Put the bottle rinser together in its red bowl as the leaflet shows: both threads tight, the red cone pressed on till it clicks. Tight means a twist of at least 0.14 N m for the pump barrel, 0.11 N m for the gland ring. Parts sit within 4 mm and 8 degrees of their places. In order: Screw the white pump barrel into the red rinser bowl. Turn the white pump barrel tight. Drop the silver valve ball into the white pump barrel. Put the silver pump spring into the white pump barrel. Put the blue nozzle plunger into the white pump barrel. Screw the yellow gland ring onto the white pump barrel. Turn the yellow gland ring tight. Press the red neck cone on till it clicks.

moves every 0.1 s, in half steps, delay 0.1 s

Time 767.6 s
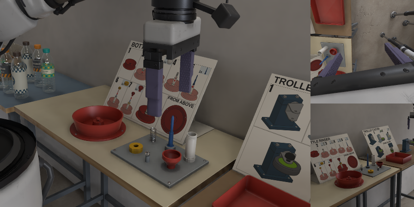C522 R511549366504600502455503411110e426527373

hold
B500501500
B499505500
B497510500
B496516500
B495521500
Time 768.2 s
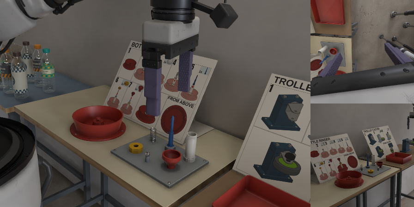C522 R509549368504600502455503411110e424527376

B494526500
B493530500
B492534500
B491537499
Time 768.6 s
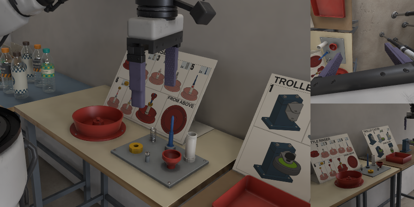C522 R502549377504600502455503411110e416527385

B490540499
B489543500
B489545500
B489546500
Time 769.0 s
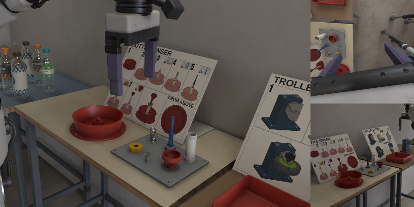C522 R492549390504600502455503411110e405527399

B489546499
B488546500
B488545500
B489544500
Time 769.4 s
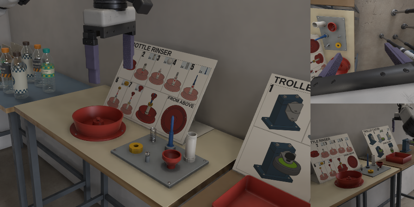C522 R478549406504600502455503411110e393527413

B490542499
B491540499
B491537500
B492533500
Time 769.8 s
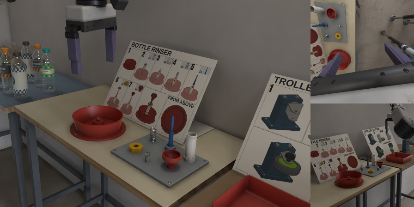C522 R467549419504600502454503411110e383527427

B493529500
B494525500
B495520500
B496515500
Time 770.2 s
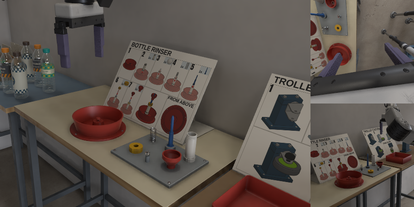C522 R461549428504600502454503411110e376527435

B497510500
hold
hold
hold
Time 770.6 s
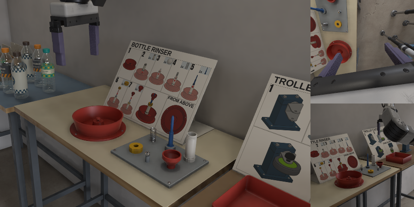C522 R459549430504600502454503411110e374527437

hold
hold
R520504505500498500460
R546508507500494500460
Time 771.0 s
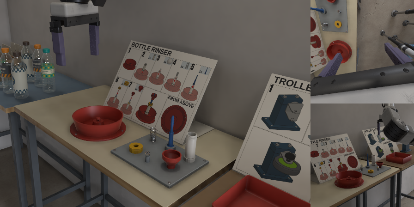C522 R460549430504600502455503411110e375527437

R577516514500484500460
R597522519500474500460e583486521
R607526520500466502463e595488523
R609530522498462502500e601498522
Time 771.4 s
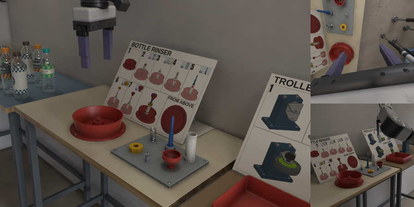C522 R478553434503600502470502405070e391523441

R609532522500460500500e601500516
R609536520500460500500
R609540520500458500500
R607542520500458500500
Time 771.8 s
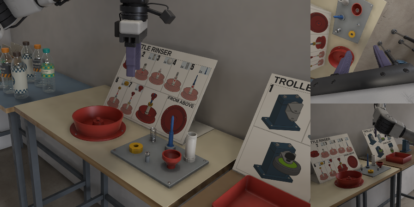C522 R500560438501600501497501400056e411523444

R605546520500458500500
R603552520500458500500
R599560518500458498500
R593566517500460498500
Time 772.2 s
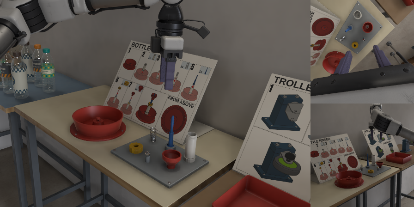C522 R518568442500600501523501403056e430526443

R579570514500468498500
R561570513500476500500
R537560508500486500500
R518544505500492498500
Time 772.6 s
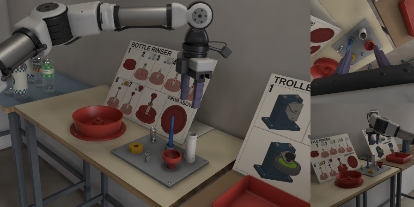C522 R532582445500600500542500409056e443532441

R506524502
hold
hold
hold
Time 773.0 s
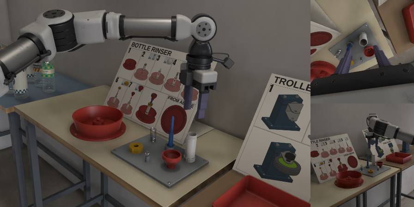C522 R533587445501600500544500410056e443534442

R502520498
R502542496
R502562494
R500566496
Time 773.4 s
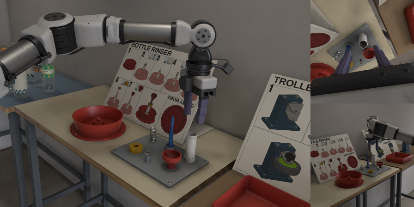C522 R534594444501600500544500410056e443537443

R500566500
R500560500
R500550500
R502538500
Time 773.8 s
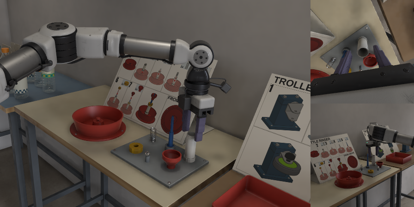C522 R534607444501600500544500410056e443543444

R500522500
hold
hold
R500500500502500500462
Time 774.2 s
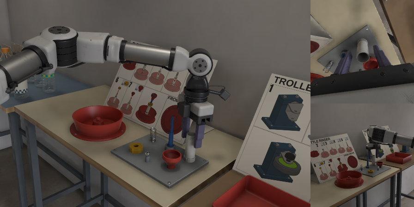C522 R534609444501600500544500410056e443544445

hold
R500500500500500500500
hold
hold
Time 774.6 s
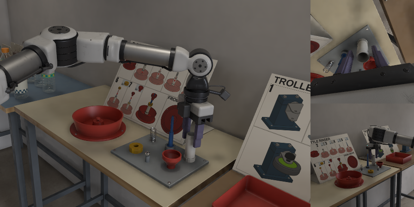C522 R534609444501600501544500410033e443544445

hold
hold
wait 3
R500482500
R498462500
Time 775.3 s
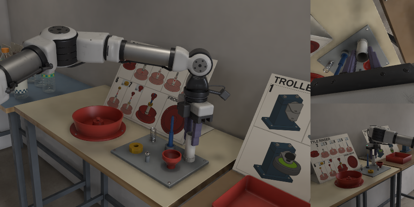C522 R534608444501600501544500410029e443544444

R478440501500496500500
R454434501500490500500
R426436502500480500500
R404448505500472500500
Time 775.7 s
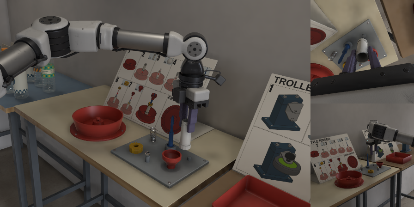C522 R526595444502600501550500413029e434536445

R393458512498464502500
R389466516498462502500
R389472524498460502500e394496508
R390478534500460502500e394516508
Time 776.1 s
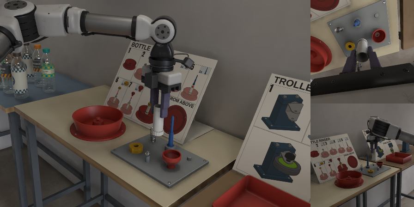C522 R501587448501600501573500431029e412530447

R394486546498460502500
R399490556498460502500
R406494565500460500500
R412500577500460500500
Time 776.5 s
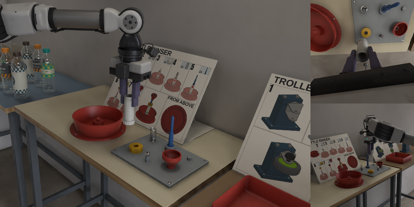C522 R481585459501600501589500454029e393531445

R421508587500460500500
R429512592500460502500
R437516596500462502500
R445520597500464500500
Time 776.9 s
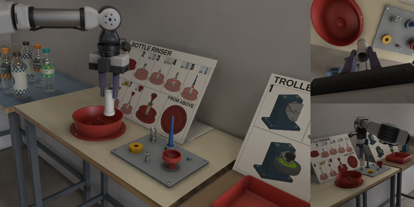C522 R468587476500600501597500477029e383533443

R455526593502470500500
R463530584502478500500
R475528559502488500500
R486524537
